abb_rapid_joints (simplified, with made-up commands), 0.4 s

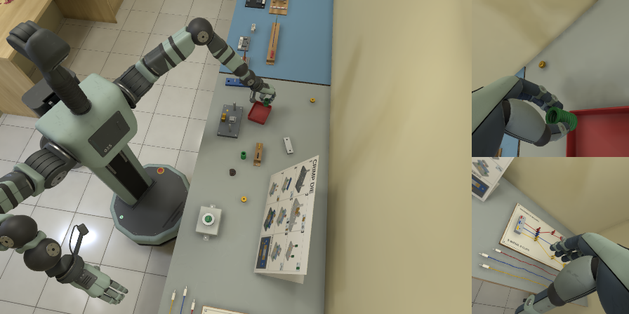R joints 164 57 43 105 71 -15 -47, 478 -342 387, 0 0 -100, 100 0 0, 81, tips 13 -10 103, 18 89 104, 3 90 105, -11 90 102. L joints 140 50 -24 92 10 10 -12, 428 608 91, 1 0 -100, -67 -74 -1, 17, tips 12 -22 104, 20 -50 106, 6 -53 105, -8 -34 50. Torso joints 754. Base. Camera 800 -204 1241, -26 37 -89, 83 55 -1
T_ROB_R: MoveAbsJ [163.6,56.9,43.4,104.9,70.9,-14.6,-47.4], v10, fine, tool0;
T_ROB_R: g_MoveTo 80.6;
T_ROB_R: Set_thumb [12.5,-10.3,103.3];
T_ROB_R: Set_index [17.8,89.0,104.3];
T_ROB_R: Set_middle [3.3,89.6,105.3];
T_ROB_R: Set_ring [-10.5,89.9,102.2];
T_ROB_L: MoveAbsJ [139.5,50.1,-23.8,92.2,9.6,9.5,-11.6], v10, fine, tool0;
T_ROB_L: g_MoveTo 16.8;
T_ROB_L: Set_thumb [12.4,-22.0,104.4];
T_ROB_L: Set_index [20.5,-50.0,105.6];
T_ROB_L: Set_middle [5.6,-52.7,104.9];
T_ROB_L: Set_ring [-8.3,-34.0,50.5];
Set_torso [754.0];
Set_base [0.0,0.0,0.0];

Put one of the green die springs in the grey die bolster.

T_ROB_R: MoveAbsJ [163.3,56.9,43.3,104.8,70.7,-14.4,-47.5], v10, fine, tool0;
T_ROB_L: MoveAbsJ [156.1,42.5,-42.9,118.0,2.8,21.3,-12.1], v300, fine, tool0;
T_ROB_L: g_MoveTo 2.2;
T_ROB_L: Set_thumb [13.4,-33.6,101.3];
T_ROB_L: Set_index [19.1,-43.7,103.5];
T_ROB_L: Set_middle [5.3,-48.4,103.4];
T_ROB_L: Set_ring [-8.2,-34.5,47.9];
Set_torso [754.8];
Set_base [0.1,0.3,0.0];
